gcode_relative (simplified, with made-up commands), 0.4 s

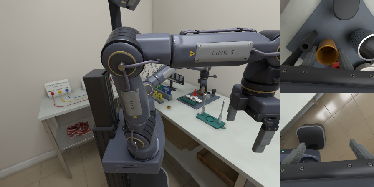R 364 -315 314, 0 0 -100, 0 -100 0, 110. L 581 523 42, 0 -1 -100, -27 -96 1, 49. Base. Camera 110 -622 588, -8 90 -43, 100 6 -6

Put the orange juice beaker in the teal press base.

T2 G91 G1 X0.7 Y-0.3 Z22.7 A0.0 B0.0 C0.0 S45.2
